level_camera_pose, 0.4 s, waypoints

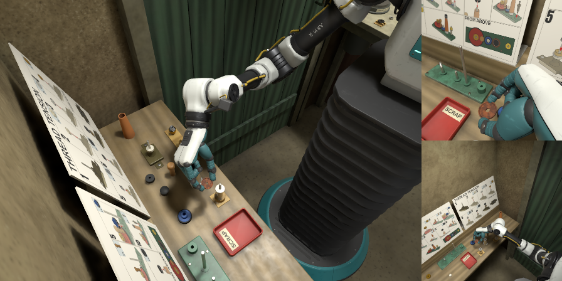R -21 636 340, 38 80 -46, -69 -9 -72, 14, tips 15 26 124, 15 66 126, 7 44 64, -10 42 58, -22 41 52. Base. Camera 774, -1 80 59, 100 1 0
R495659335538580454431491428014t500500500i500500500m500500500r500500500l500500500 B500500500

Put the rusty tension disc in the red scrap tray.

R510661320549585481470497405000t501508498i501490497r500499501l501499501
